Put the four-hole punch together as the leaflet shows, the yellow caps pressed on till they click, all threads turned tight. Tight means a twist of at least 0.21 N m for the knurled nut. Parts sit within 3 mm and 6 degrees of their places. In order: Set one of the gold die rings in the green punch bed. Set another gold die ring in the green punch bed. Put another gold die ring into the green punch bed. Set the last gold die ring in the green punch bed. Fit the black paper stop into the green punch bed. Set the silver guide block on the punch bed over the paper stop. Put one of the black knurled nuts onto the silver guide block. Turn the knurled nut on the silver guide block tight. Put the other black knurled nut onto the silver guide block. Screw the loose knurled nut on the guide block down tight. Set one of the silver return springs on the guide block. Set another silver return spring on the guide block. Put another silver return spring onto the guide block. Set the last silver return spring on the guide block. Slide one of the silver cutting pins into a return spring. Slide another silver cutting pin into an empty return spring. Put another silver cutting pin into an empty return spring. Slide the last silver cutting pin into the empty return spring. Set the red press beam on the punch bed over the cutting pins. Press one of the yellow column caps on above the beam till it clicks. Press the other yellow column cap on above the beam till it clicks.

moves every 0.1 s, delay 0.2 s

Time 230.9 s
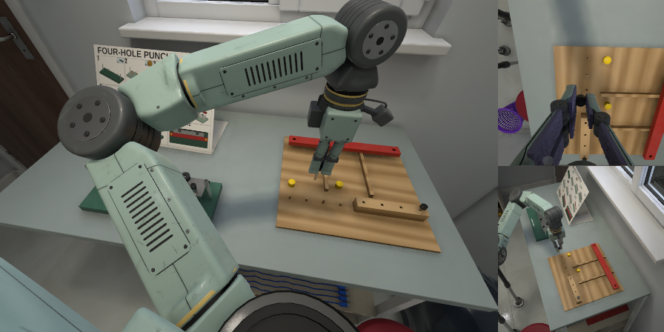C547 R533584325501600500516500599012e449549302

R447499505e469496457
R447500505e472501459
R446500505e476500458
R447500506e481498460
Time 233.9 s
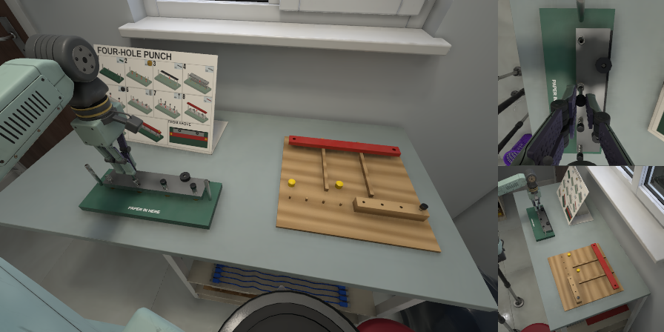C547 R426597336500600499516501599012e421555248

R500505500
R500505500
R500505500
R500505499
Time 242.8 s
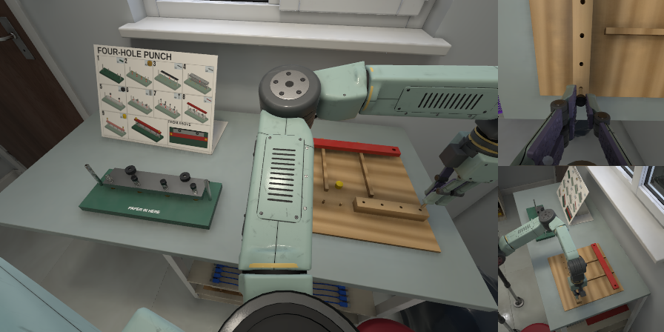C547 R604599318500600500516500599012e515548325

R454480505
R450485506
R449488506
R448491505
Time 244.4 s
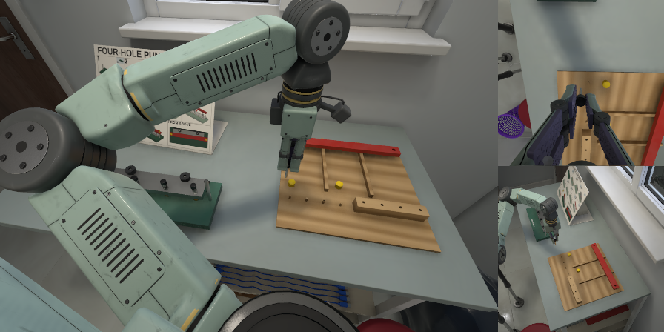C547 R516584327501600500516500599012e438548289

R448500505e480499461
R447500506e483501463
R448500506e487497463
R448500506e490499468
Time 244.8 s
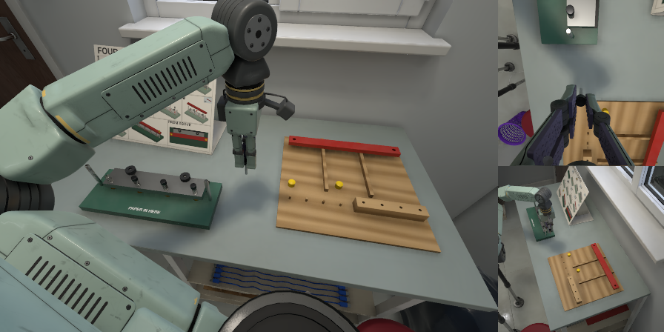C547 R493584330501600500516500599012e429549272

R448500506e491504473
R448502506e494497472
R448502505e496496475
R447501505e496503482
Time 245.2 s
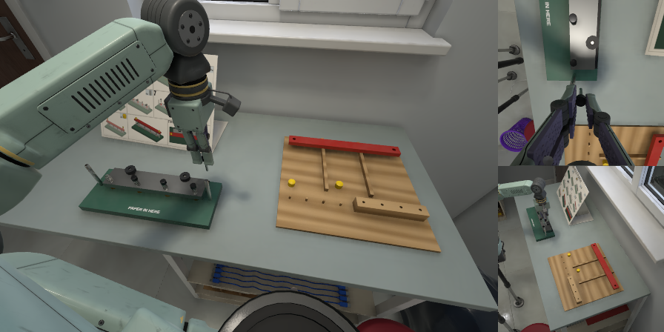C547 R470584332501600500516500599012e425549258

R447502506e496506486
R449503506e500495486
R449503506e501493490
R447503506e499501495
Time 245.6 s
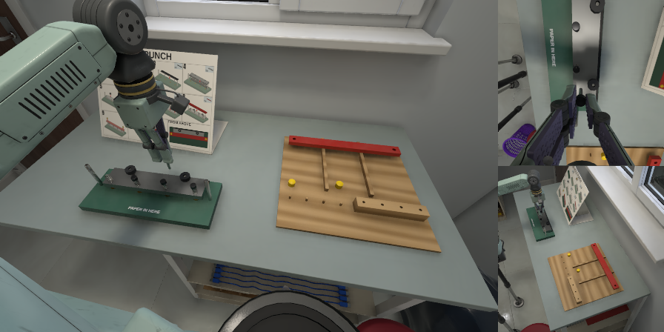C547 R444585335501600500516500599012e423549251

R447505506e497507499
R448507506
R449508506
R454512506
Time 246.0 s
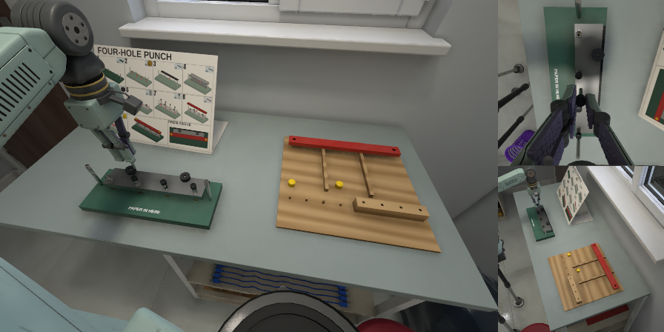C547 R424587337501600500516500599012e422551250

R460515506
R474516504
R489514503
R498509502
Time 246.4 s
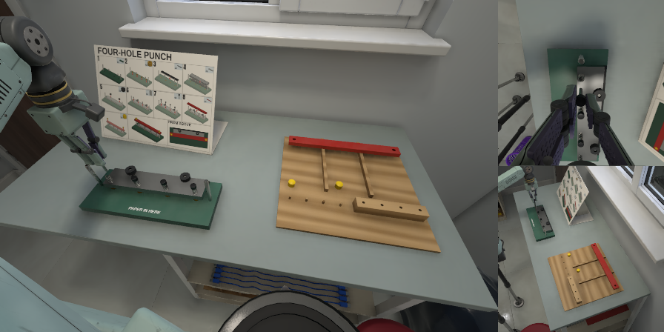C547 R407593339501600500516500599012e422555253

hold
hold
R501500500
hold
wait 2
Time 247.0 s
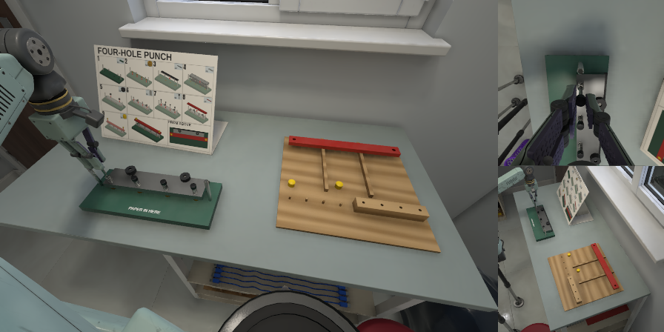C547 R406595339500600500516500599012e421556252

R500501501
R500502501499500500500
R500503500
R500504500
R500505500
R500505500
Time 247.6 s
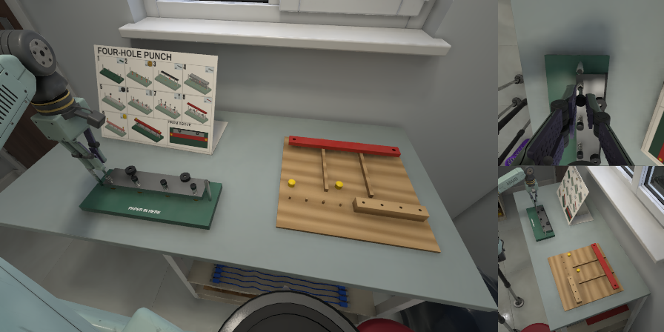C547 R406597339500600499516501599012e421557253

R500505500
R500505500
R500506500
R500506499
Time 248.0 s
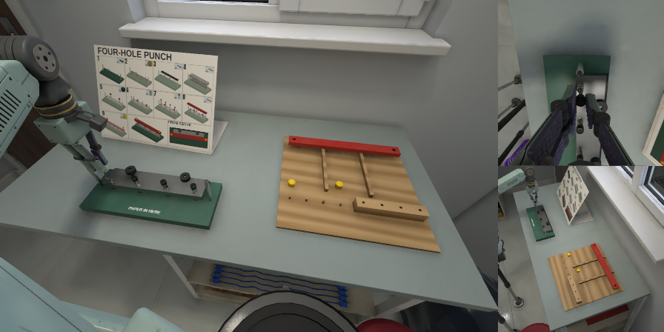C547 R406599339500600499516501599012e421558253

R500505499
R500505500
R500505501
R500505501
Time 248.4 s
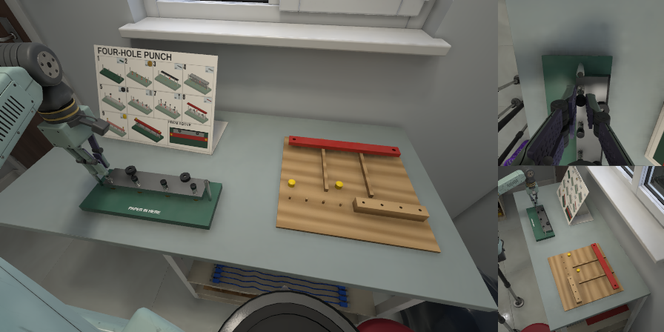C547 R406601339500600499516501599012e420559252

R500505500
R500505500
R500505500
R500505500
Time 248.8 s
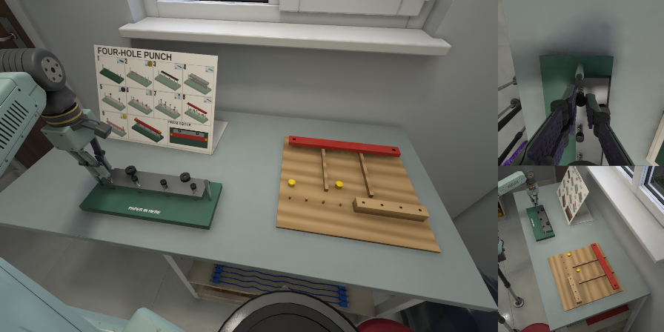C547 R406604339500600499516501599012e420560252

R500505500
R500505500
R500504500
hold
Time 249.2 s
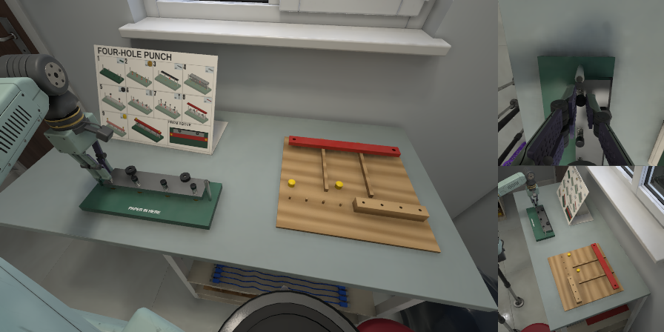C547 R406606339500600499516501599012e420561252

hold
hold
R500500500500500500511
hold
hold
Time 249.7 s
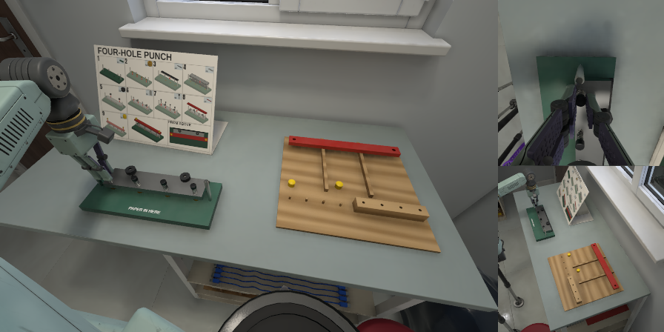C547 R406606339500600499516501599012e420562252

hold
hold
hold
hold
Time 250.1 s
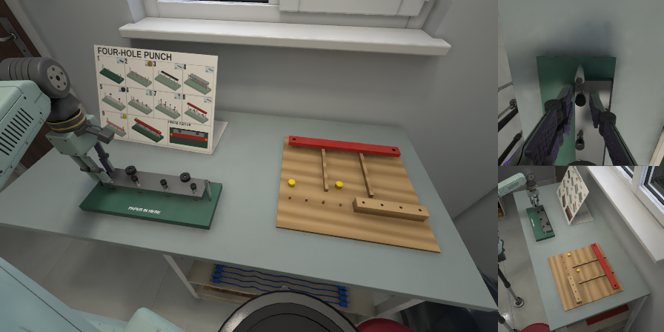C547 R406606339500600499516501599023e420562252

hold
R502492500
R506484501500500500523
R519483505
R534486508
R545490511
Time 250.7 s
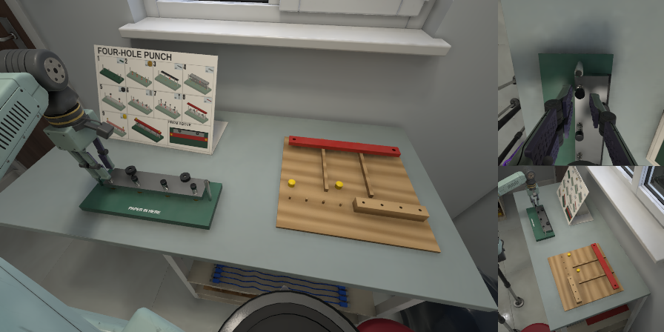C547 R410601340500600499516501599027e421559253

R550493512
R552495512
R553496512
R553497513500500500500
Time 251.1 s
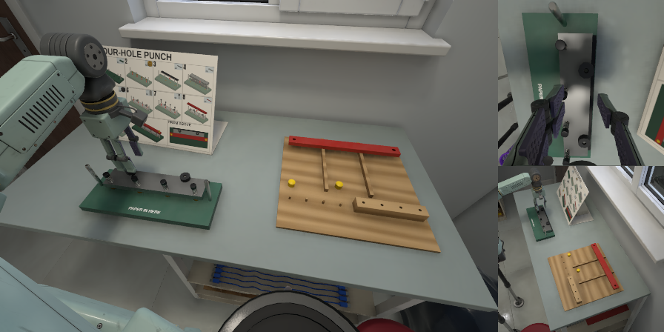C547 R431598345499600499516501599046e422556257

R553498513
R553498513
R551499512
R552499512
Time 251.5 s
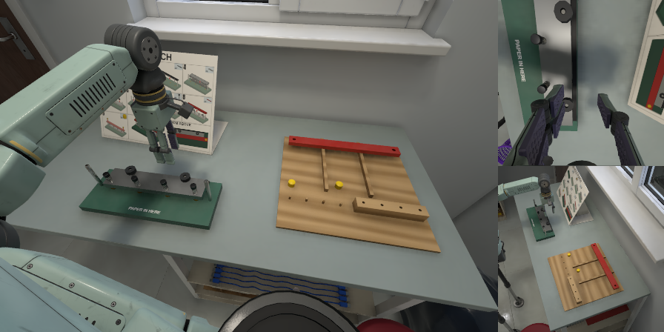C547 R454597350499600499515501599046e426553267

R553499512
R554499513
R552500513
R551500512
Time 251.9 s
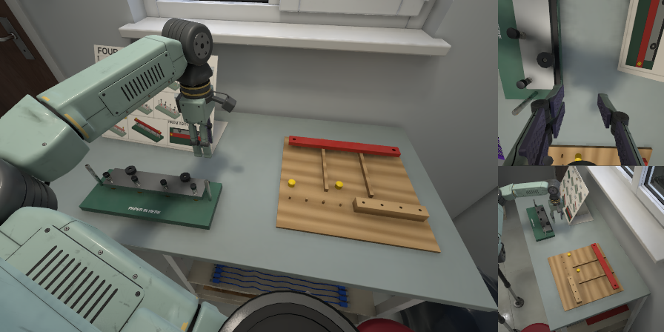C547 R480596357499600499516501599046e432550280

R553500512
R552500512
R553500513
R553501513
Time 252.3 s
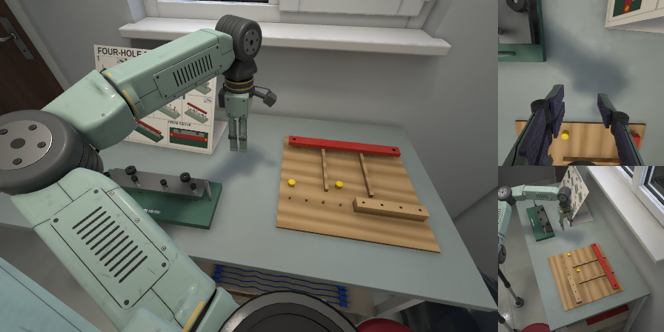C547 R501596361499600499516501599046e442548294

R552501512e534494529
R553501512
R552500513501500500500
R552501513
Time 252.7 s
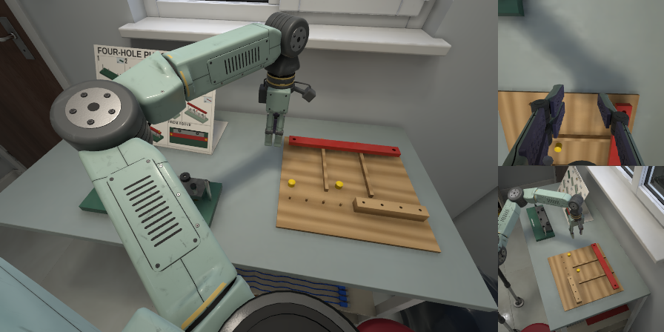C547 R524597367499600499516501599046e457546308

R552502512
R553503512
R553503513
R552504513
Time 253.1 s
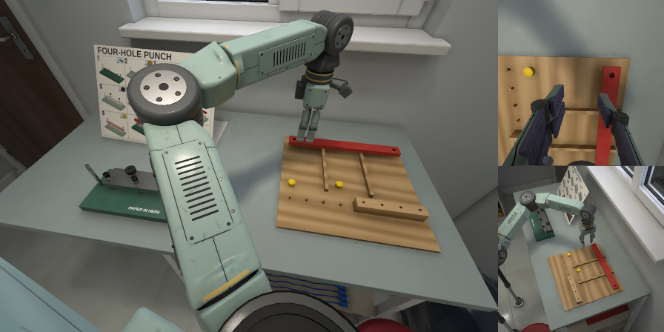C547 R550597373499600499515501599046e476546318

R550505512
R550507512
R544509511501500500500
R528512507
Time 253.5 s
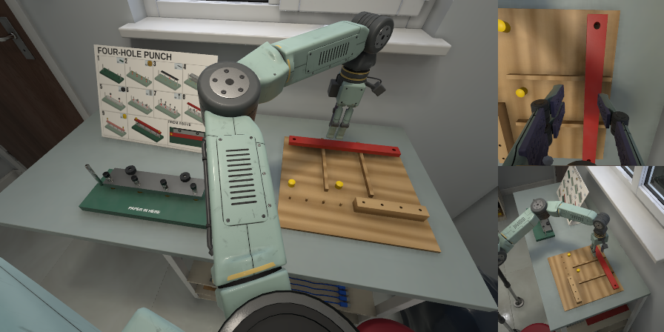C547 R570599377499600499516502599046e498549325

R513513503
R503508502
hold
hold
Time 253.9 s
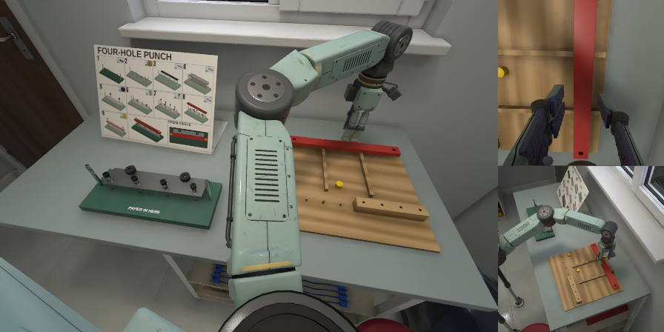C547 R578604379498600499515501599046e506552327

R500506501
R500512501
R500520501500501499500
R500523501
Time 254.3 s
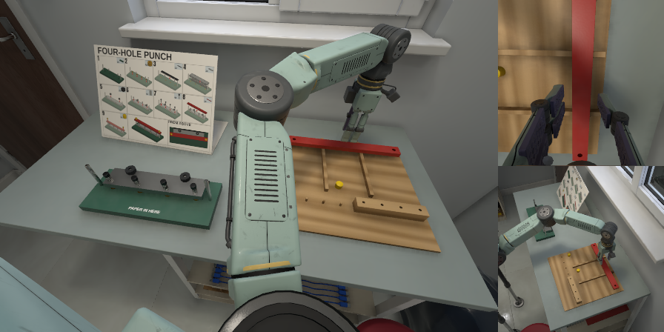C547 R578607379498600499515501599046e506553327

R500522500
R500517500500501499500
R500511500
R500506500
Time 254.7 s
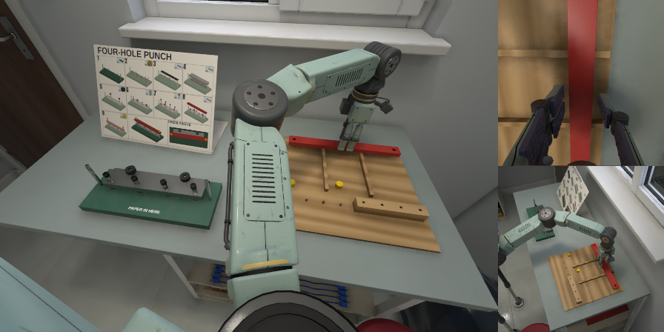C547 R578616379500600499517501599046e504557328

R500502500
hold
R500500500500500500476
hold
hold
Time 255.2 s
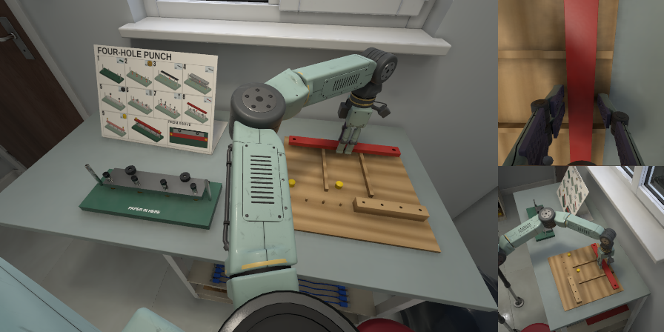C547 R578617380500600499517501599046e503558328

hold
hold
hold
hold
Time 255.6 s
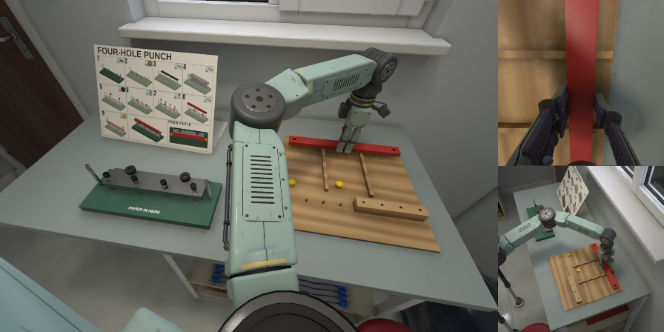C547 R578617380500600499517501599034e503558328

hold
hold
hold
R500490500
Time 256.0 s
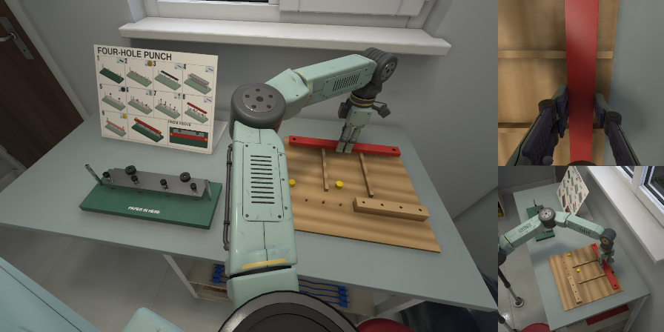C547 R578617379500600499517501599033e504558328

R498479499
R491465497500500500500
R481458495
R472460491
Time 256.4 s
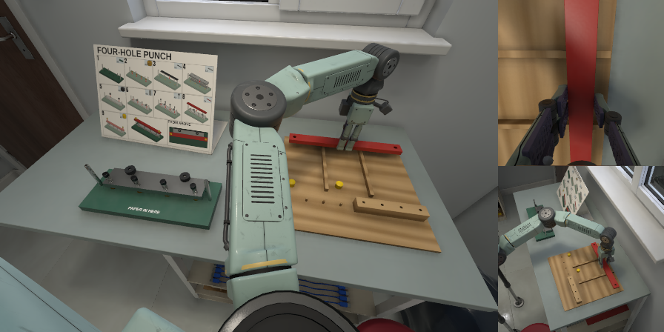C547 R577612379500600499517501598033e502554327

R463466488
R457473486
R454479485
R453484485
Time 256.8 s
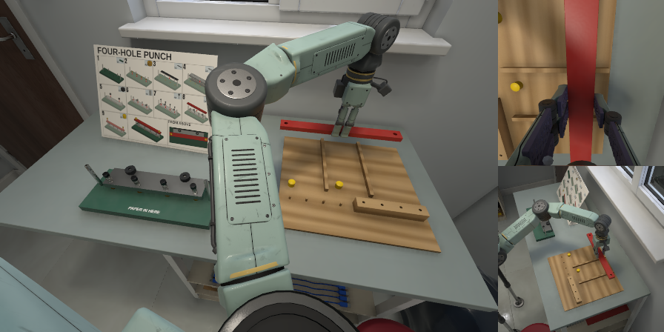C547 R564596375500600500517500598033e488546322

R451487485
R450490484
R450492483
R450494484
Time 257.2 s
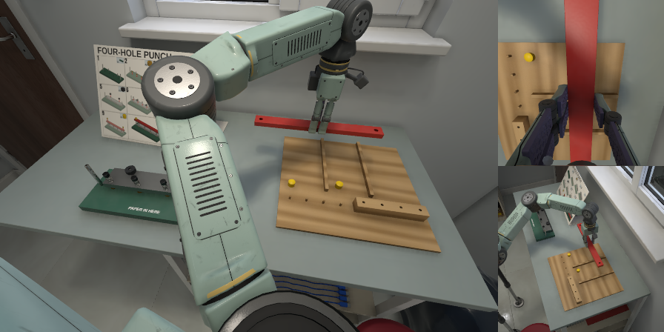C547 R543590368500600500517500598033e469543314

R451495484
R450497484499499500500
R450497484
R450498484e468501467
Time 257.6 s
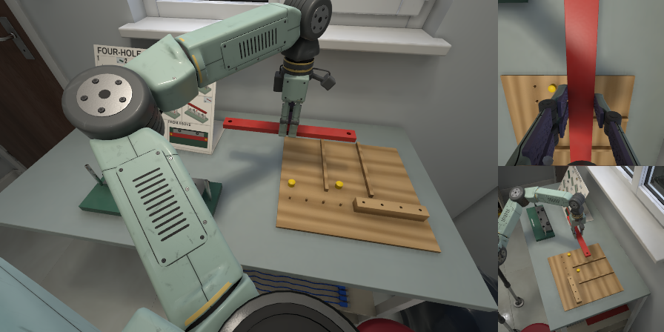C547 R521588361500600500517500598033e452543301

R450499484
R451499484
R451499484
R451500484
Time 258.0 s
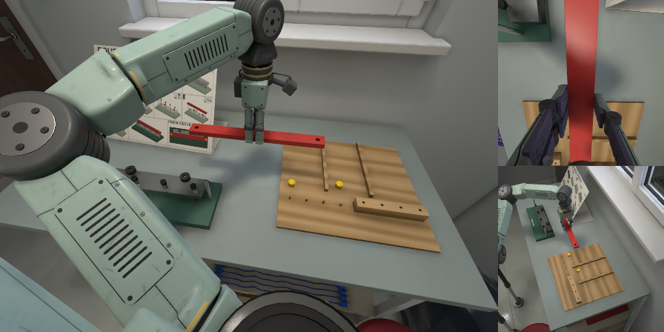C547 R499588354500600499517500599033e438545287

R451499484
R451500484
R450500484
R450501484
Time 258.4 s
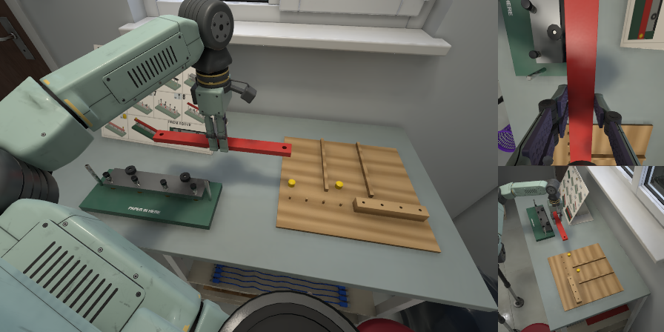C547 R478588347501600499517501599033e429549272

R450502484501499500500
R451502484e492499464
R452503485e497490466
R455506486e497496472
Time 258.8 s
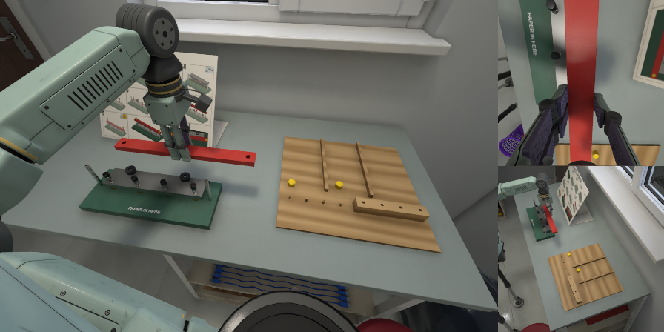C547 R456589340501600500516500599033e423552257

R461508487
R475510491
R489511496
R496507499
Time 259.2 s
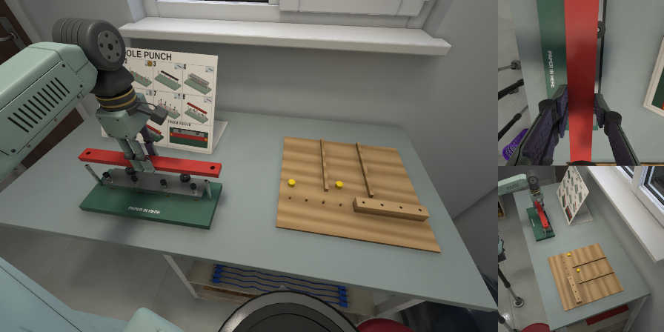C547 R438592334501600500516500599033e422553247

hold
hold
hold
hold
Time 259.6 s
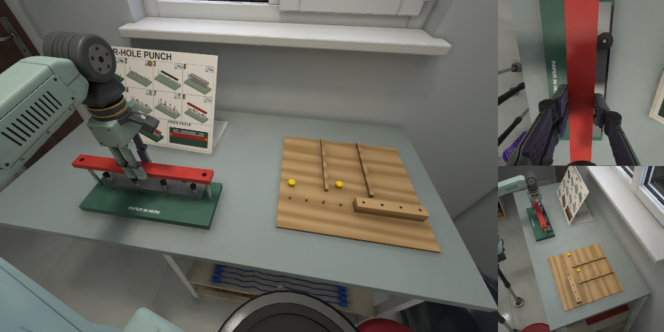C547 R436595334501600500516500599033e421554247

R500499500
R500501500500500501500
R501502500
R501503500
R500503500
R500503500
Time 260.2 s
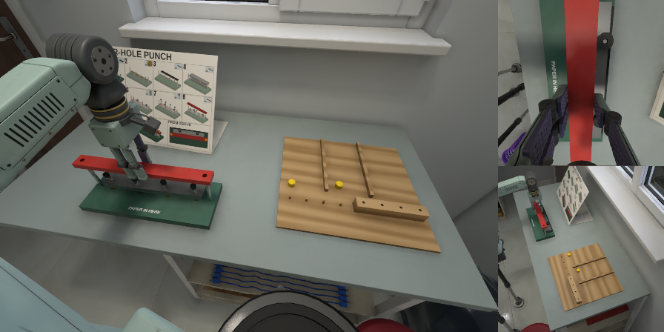C547 R436596334500600500516500599033e421554247

R500503499
R500504500
R500504500
R500504500
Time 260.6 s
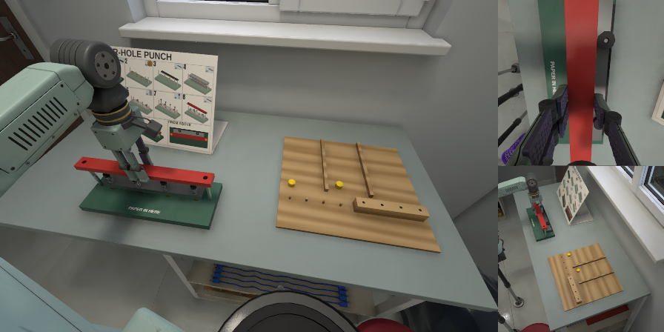C547 R436598334500600500516500599033e421555246

R500503500
R500503500
R500503500
R500503500
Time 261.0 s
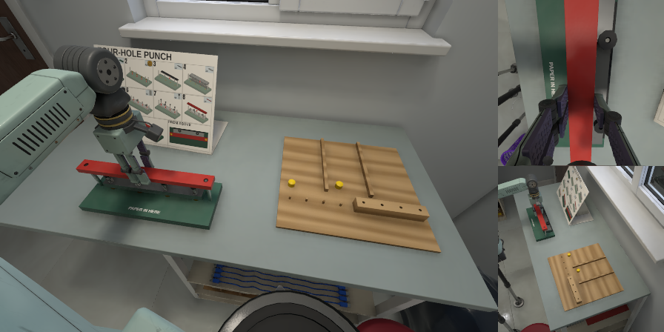C547 R436601334500600500516500599033e421556246

R500503500
R500504500
R500503500
R500501500
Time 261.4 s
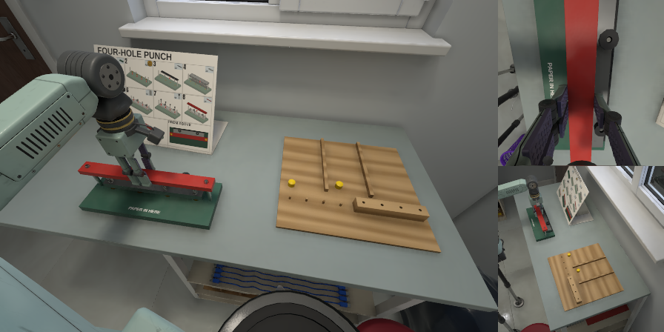C547 R436603334500600500516500599033e420557246

hold
hold
R500500500500500500510
R500500500500500500509
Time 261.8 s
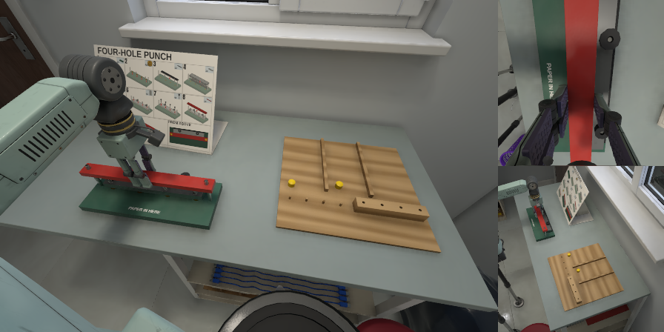C547 R436604334500600500516500599033e420558246

hold
hold
hold
hold
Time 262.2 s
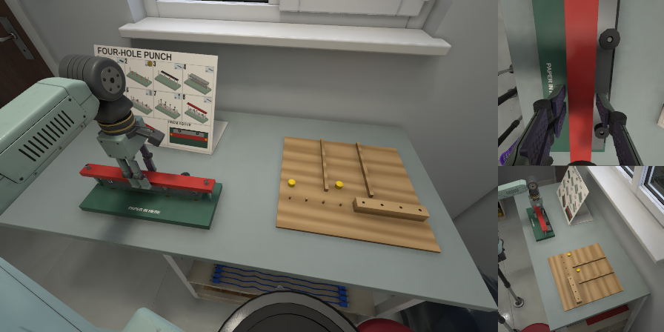C547 R436604334500600500516500599042e420558246

hold
R501490500
R505481500500500500488
R518477502
R533478504
R546483505
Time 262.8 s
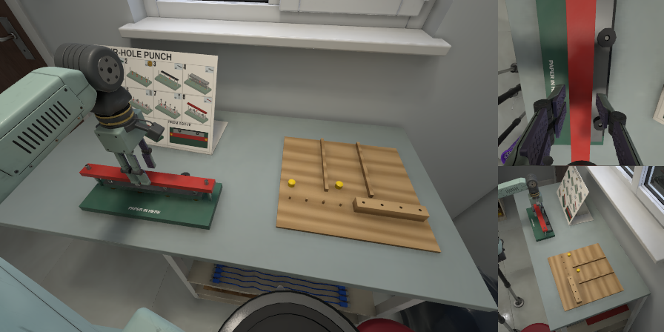C547 R439597334500600500516500599037e421554248

R552489505
R553493505
R553496505
R553498505
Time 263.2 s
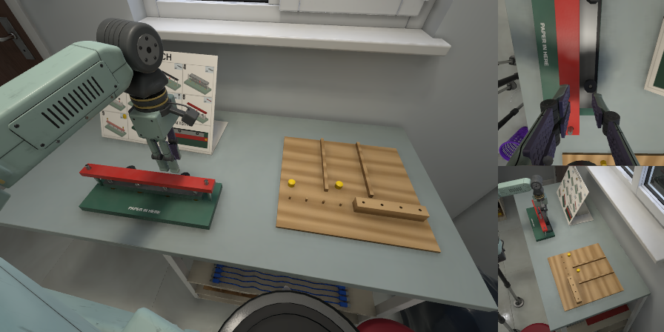C547 R461591336499600500516500599030e424548256

R554499505e513486527
R554500505e513495533
R554500505e512506539
R552502506
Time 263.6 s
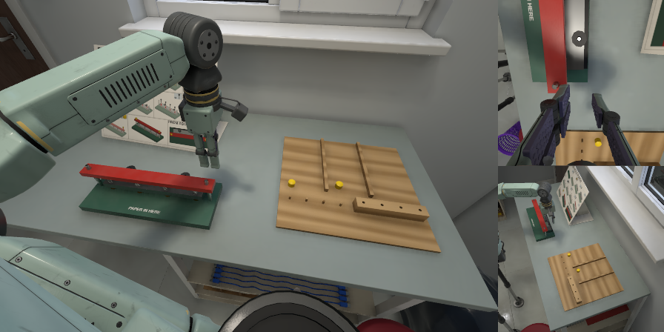C547 R485591339499600500516500599030e430544269

R553505506
R554508505
R553511505e523508541
R551518505e523515542
